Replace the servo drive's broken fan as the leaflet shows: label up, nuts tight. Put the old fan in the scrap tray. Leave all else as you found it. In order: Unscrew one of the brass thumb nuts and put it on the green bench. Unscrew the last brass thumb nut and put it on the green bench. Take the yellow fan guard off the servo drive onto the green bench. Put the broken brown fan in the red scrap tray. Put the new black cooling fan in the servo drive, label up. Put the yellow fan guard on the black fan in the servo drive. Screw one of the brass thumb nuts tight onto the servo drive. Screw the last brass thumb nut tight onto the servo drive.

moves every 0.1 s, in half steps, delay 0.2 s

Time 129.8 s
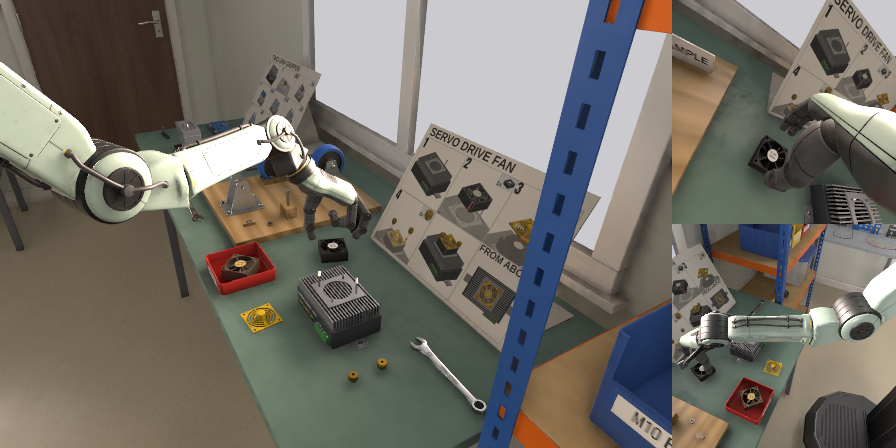C530 R499631469500600500599500516077t520508649i530604650m509605650r487549580e422564389

R500522500
R500532500
R500534500
R499530498
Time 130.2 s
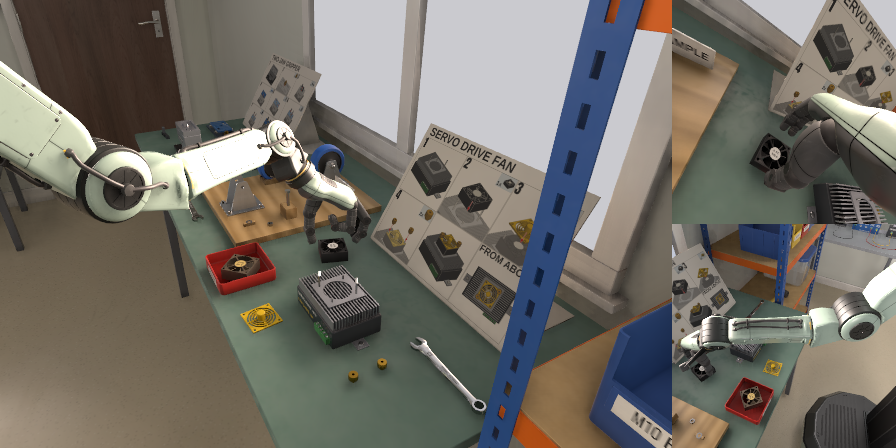C530 R499635469500600500599500516077t520508649i530604650m509605650r487549580e422563390

R498522501
R498512501
R500504500
hold
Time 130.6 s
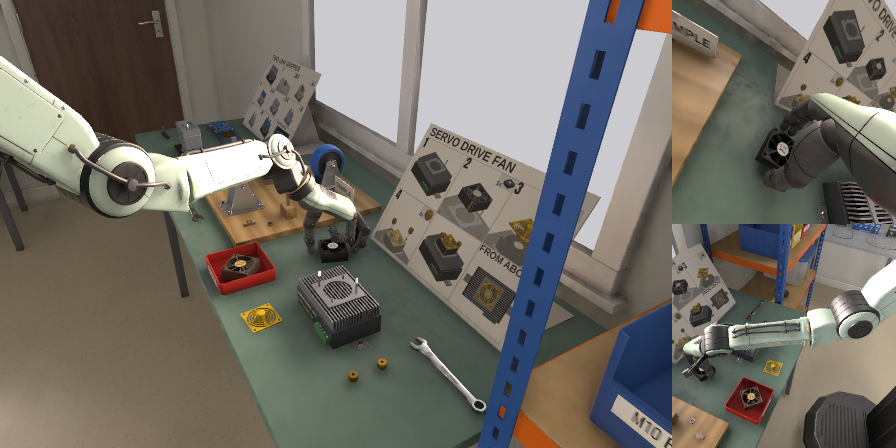C530 R499641469500600500599500516077t520508649i530604650m509605650r487549580e423562391

hold
R500500500
hold
Rt500501500m500498500
R500500500t500505500i500497500m500495500
hold
Rm500495500
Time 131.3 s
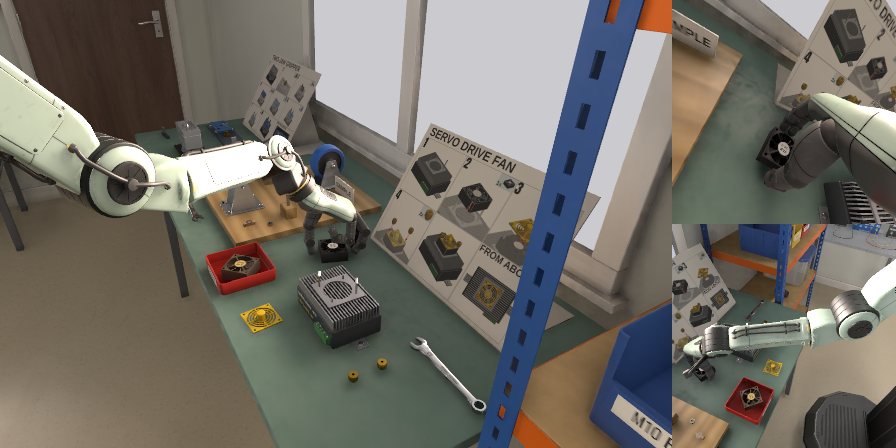C530 R499641469500600500599500516077t520508649i530604650m509604650r487549580e423562391

Rt500504500i500497500m500495500
Rt500504500i500496500m500495500
Rt500504500m500495500
Rt500504500i500496500m500495500
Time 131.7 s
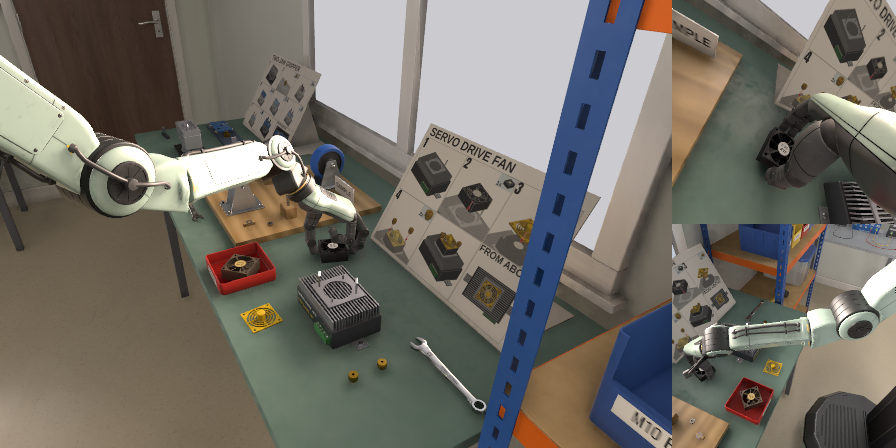C530 R499641469500600500599500516068t520513649i530601650m508598650r487549580e423562391

Rt500504500i500495500m500495500
Rt500499500m500499500
Ri500495500
Ri500495500
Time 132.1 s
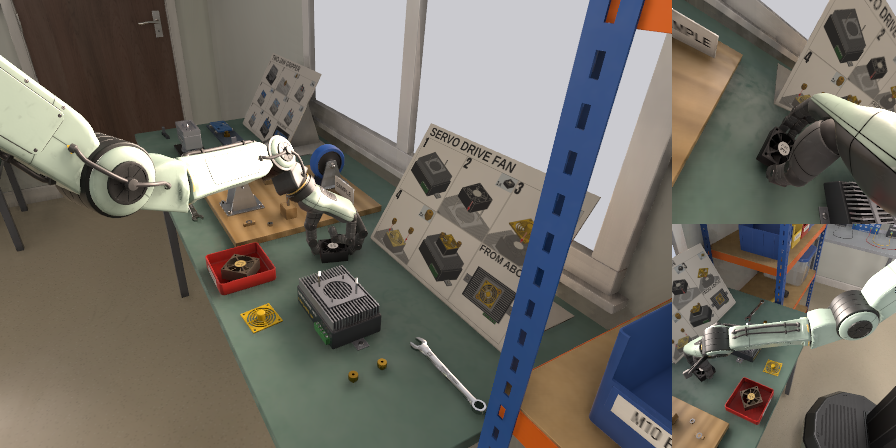C530 R499641469500600500599500516059t520516649i530596650m508593650r487549580e423562391

Ri500494500
Rt500504500i500498500m500498500
Rt500512499i500496499m500495499r500500498
Rt501519498i500493498m499492498r500500496
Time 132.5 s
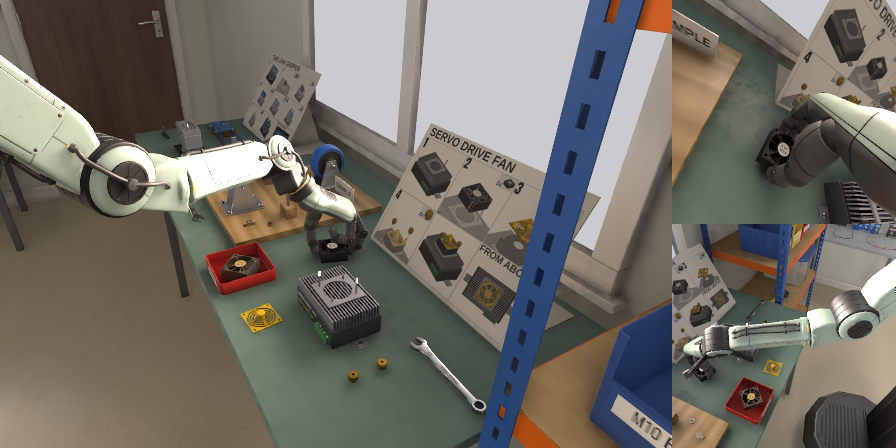C530 R499641469500600500599500516058t520514649i530591651m508593650r487549580e423562391

Rt501520497i499491498m499492497
Rt501520497i499489498m499490497r500500496
Rm500490498r500500497
Rr500500497
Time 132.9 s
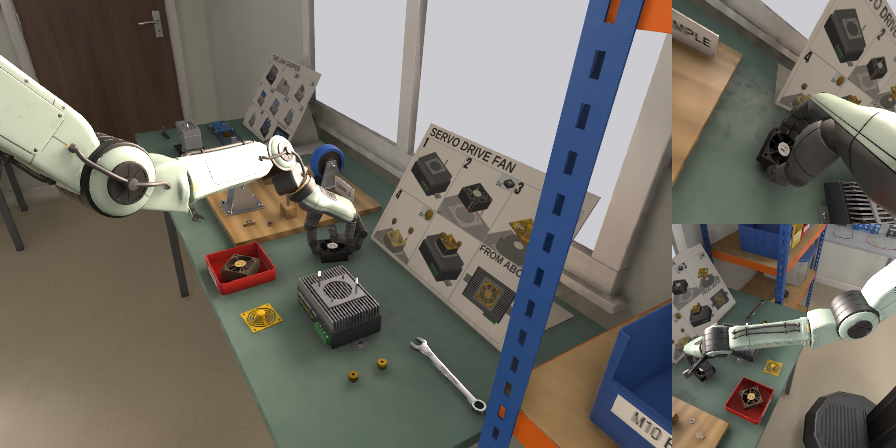C530 R499641469500600500599500516055t520517649i530591650m508591649r487549576e423562391

Rr500501497
hold
R500496500r500501497
R500482500
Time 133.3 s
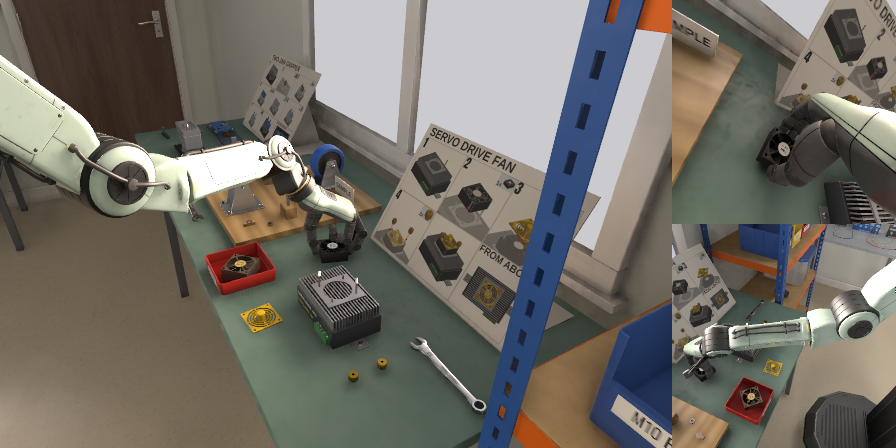C530 R499641469500600500599500516054t519517649i531591650m508591650r487550572e423562391

R500464500r500501497
R500440500
R499424498
R500410497t502519498r500501499
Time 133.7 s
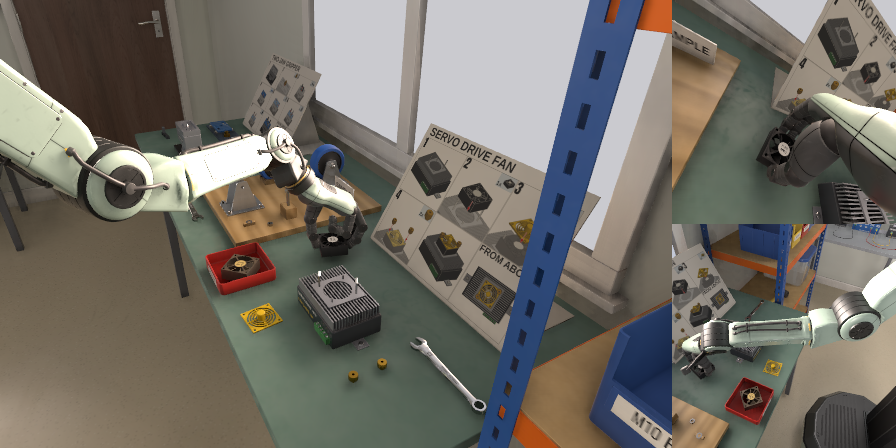C530 R499635469500600500599500516054t519517649i531591650m508591650r487550569e422563390

R501406489
R503420463500494500500
R504440438500488503500
R506466415500486503500
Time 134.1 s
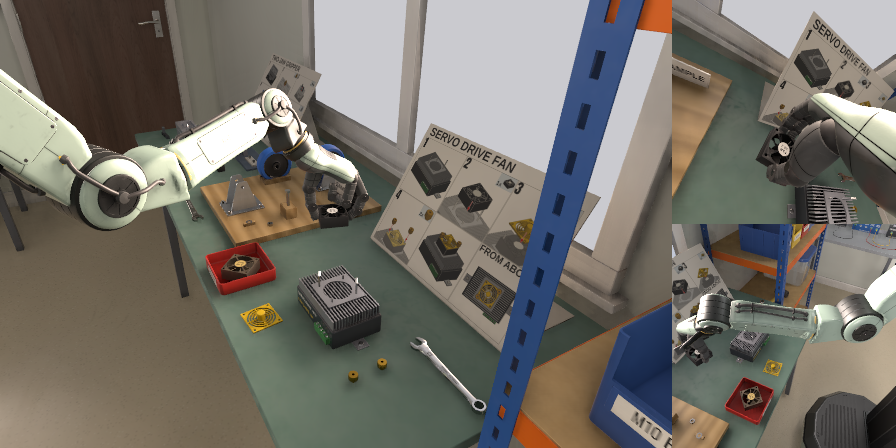C530 R499614466501600501598499518054t520517649i531590650m508591650r487552568e420567385

R505488403498484501500
R506500397498482501500
R506502397500482500500
R504502401500482500500
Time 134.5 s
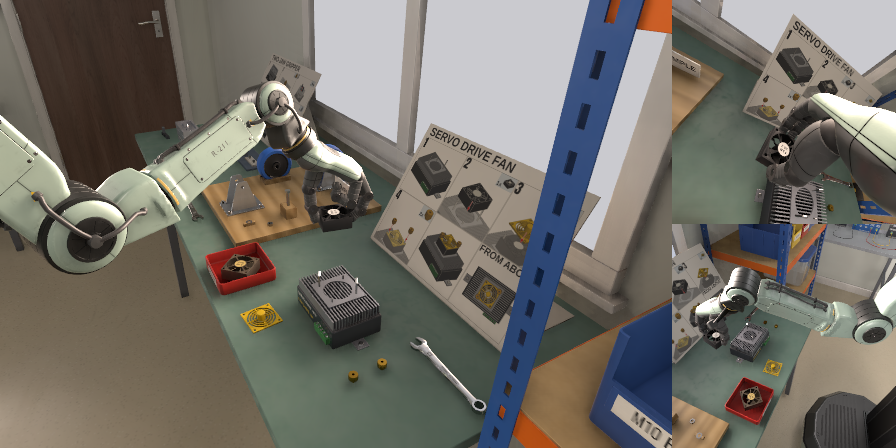C530 R500610446500600501595500530054t520517649i531590650m508591650r487552568e417574370

R504502404498482501500
R504504417498486501500
R503508431498488501500
R502516453497492500500
